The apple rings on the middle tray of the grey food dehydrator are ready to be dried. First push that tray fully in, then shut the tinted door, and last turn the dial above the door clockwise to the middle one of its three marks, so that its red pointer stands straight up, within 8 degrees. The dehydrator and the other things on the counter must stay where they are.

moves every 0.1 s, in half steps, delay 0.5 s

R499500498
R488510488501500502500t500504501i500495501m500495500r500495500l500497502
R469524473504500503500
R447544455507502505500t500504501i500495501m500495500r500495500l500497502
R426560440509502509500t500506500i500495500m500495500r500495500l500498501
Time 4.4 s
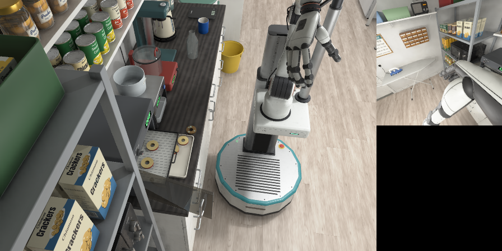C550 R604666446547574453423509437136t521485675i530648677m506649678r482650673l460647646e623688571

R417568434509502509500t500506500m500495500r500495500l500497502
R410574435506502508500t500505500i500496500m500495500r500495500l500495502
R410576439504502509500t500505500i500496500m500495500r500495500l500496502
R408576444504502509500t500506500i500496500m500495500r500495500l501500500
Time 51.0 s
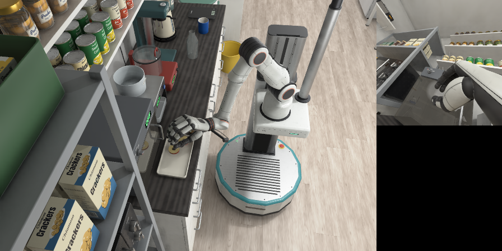C550 R470775452419527448474404492023t521544677i529589678m506589678r482589673l461592655e560694507

R500450431477536507500
R502454437478536504500
R503456443478534504500
R502460450479530502500
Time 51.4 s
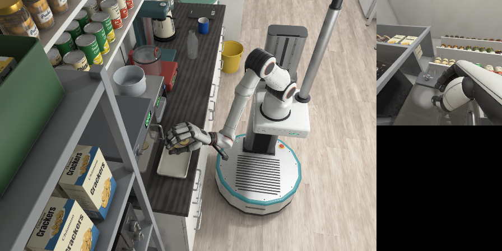C550 R466765438408515465480403511023t521544677i529589678m506589678r482589673l461592655e565697492

R499462456480528501500
R492468470484524499500
R484476481487518500500
R478484491492510502500
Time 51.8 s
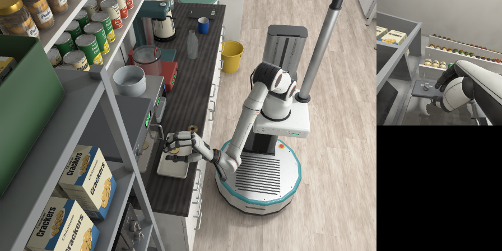C550 R466755425401507489490406532023t521544677i529589678m506589678r482589673l461592655e571703479

R478492500
R487496504500498500500
R495496504500498500500
hold
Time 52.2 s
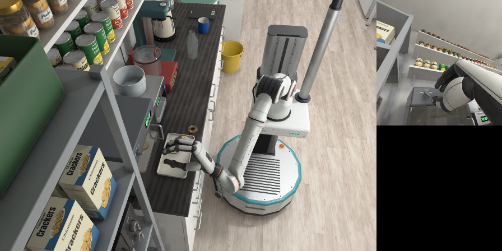C550 R465747416401507510498412547023t521544677i529589678m506589678r482589673l461592655e572711469

hold
hold
hold
R502498504
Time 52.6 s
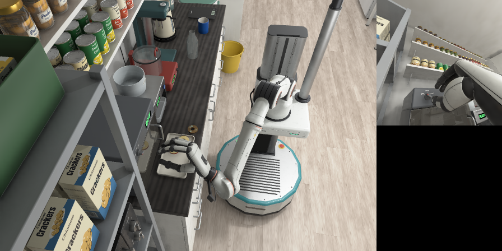C550 R461745415401508515501414550023t521544677i529589678m506589678r482589673l461592655e570715467

R503498505
hold
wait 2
R489496505
R475496508
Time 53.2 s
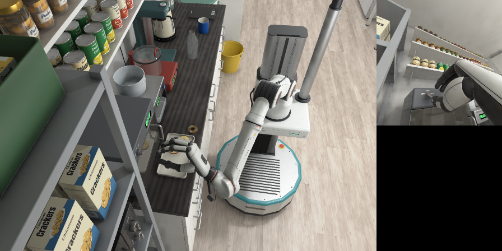C550 R461745416401508514501414550023t521544677i529589678m506589678r482589673l461592655e570715468

R461496512
R456496510
R456496510
R459496511
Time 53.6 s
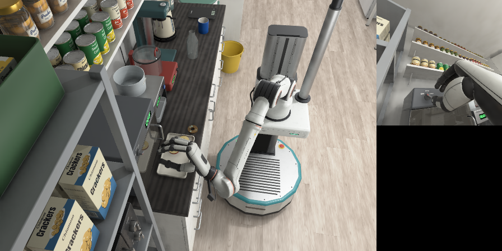C550 R460745416401508514501414550023t521544677i529589678m506589678r482589673l461592655e569715468

R465496510
R469498510
R477498507
R485496505
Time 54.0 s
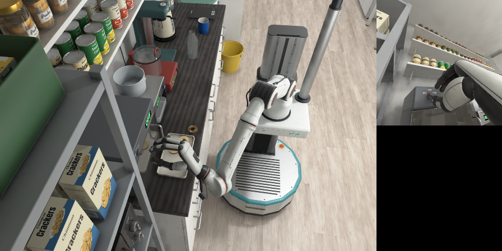C550 R450745418401508515501414550023t521544677i529589678m506589678r482589673l461592655e565718468

R493498504
hold
R503498501
hold
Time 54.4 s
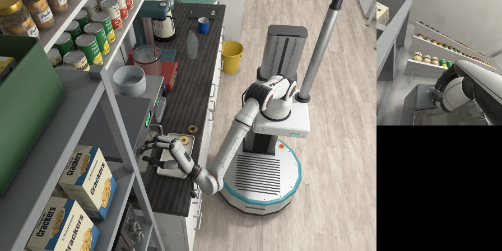C550 R444744419401508515501414550023t521544677i529589678m506589678r482589673l461592655e562719469

hold
hold
hold
hold
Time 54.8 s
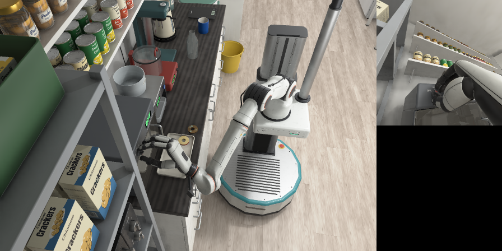C550 R442744420401508514501414550023t521544677i529589678m506589678r482589673l461592655e561720469

hold
Rt500506500i500494500m500494500r500494500l500495500
hold
Rt500506500i500493500m500494500r500494500l500495500
Rt500505500i500493500m500498500r500494500l500495500
R503498501t500505499i500493499m500499499r500494500l500495500
Rt500501499i500492499r500494499l500495500
Rt500504499i500497499m500496499r500495499l500493500
Rt501509498i500495498m500495499l500495500
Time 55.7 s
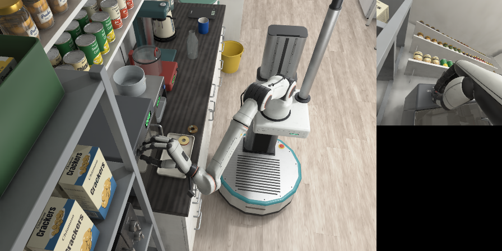C550 R442744420401508514501414550013t522550677i529583679m506584679r482584673l461588655e561720469

Rt501514496i500493497
Rm500495498
R501498502494500501500t501512496
R503498501484500503500
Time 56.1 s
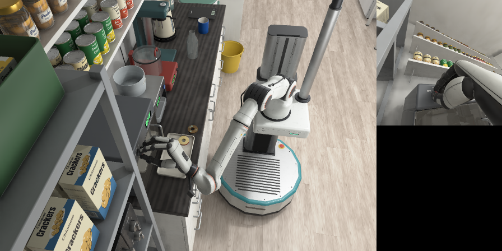C550 R442744420401507514501414550008t521552677i530578679m506583678r482576672l461580655e561720469

R504498503473500504500
R502498504465500506500
R502498504459500507500
R502498504457500508500
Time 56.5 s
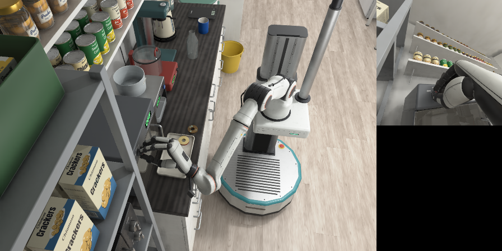C550 R442744420401507514501414551006t522553677i530578679m506583679r482574672l461577655e561720469

R502498504457500508500
R502498504457500508500
R502498504455498508500
R501498502455498508500
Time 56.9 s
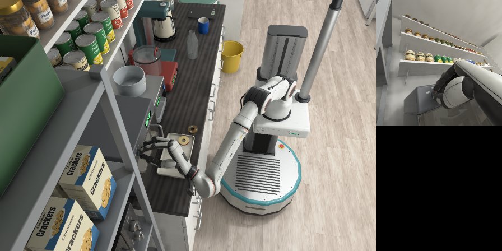C550 R442744420401506513505430571006t521554677i531578678m506583679r482574672l461577655e561724467

R501498502457500508500
R501498502456500506500
R501498502459498507500
R501498502461498508500
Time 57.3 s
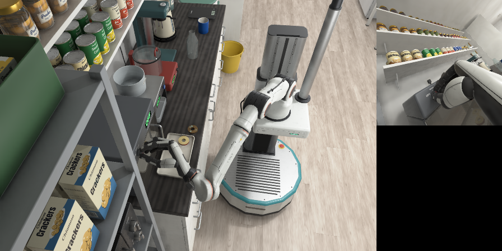C550 R442744420401504512508453588006t521553677i530578678m506583679r482574672l461577655e561727465

R501498502470500506500t502511496m501494497
R501498502481500502500
R501498502492498502500
hold
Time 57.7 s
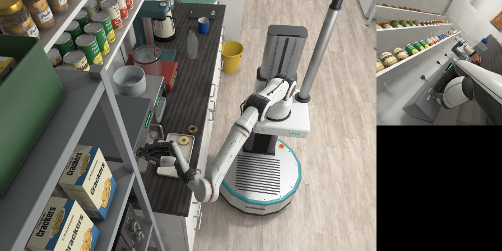C550 R442744420401501511510489599006t521554676i531578678m505583679r482574672l461577655e561730463

hold
R503496501t501509497i499495498m500496498
R504496500t500503499i500498499m500498499
R506498499t500499500i500501500m500501500r500501500l500501500
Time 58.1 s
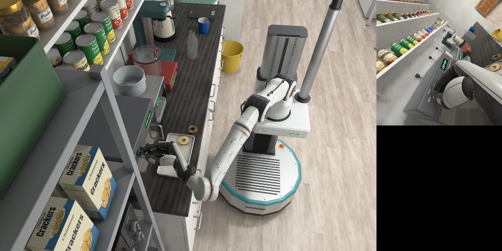C550 R442745420401499511511506599006t522553676i531578678m506583678r482574672l461577655e561730463

R513498498i500501500m500502500r500502500l500502500
R525496497t500498500i500502500m500503500r500503500l500503500
R538496497t500497500i500502500m500503500r500503500l500503500
R554496492t500494500i500507500m500505500r500507500l500507500
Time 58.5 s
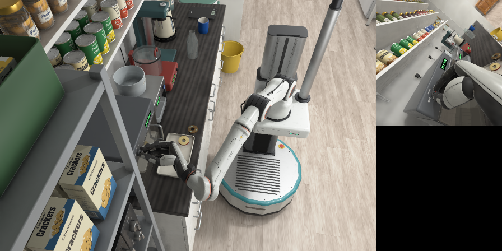C550 R442744420401499511511506599006t522553676i531578678m506583678r482574672l461577655e561730463

R564496489t500489500i500512499m500510500r500516500l500509500
R566496490t500485500i499516499m500514500r500513500l498517500
R563496492t500483500i499517500m500516500r500517500l500515501
R550498493t500486500i499513500m500512500r500514500l500518500
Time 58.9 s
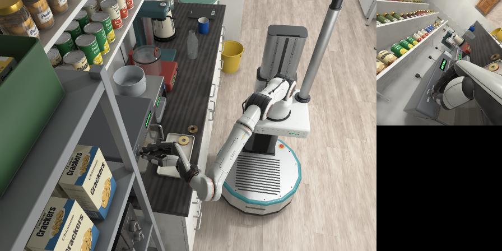C550 R447745419400499510510505599011t522551676i531581679m506586678r482577672l461580655e564726463

R536498496m500505500r500512500
R517498498i500503500l500507499
hold
hold
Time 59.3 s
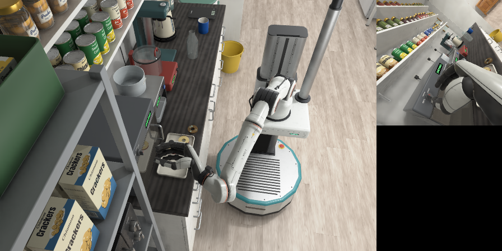C550 R459744417400499509509505599038t522538676i530596678m506598678r482592672l460595655e569721463

hold
hold
hold
hold
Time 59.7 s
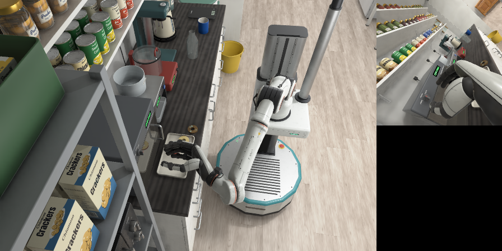C550 R465744416400499510510505599058t521527676i530606678m506606678r482606672l461609655e572718463

hold
hold
hold
hold
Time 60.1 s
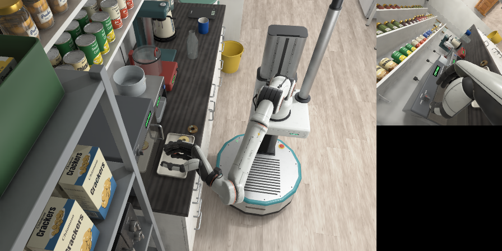C550 R465744416401499510510505599058t521527676i530606678m506606678r482606672l461609655e572719463

hold
hold
hold
hold
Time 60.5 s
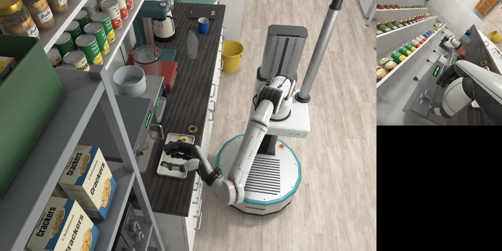C550 R465744416401499510510505599058t521527676i530606678m506606678r482606672l461609655e572719463

done
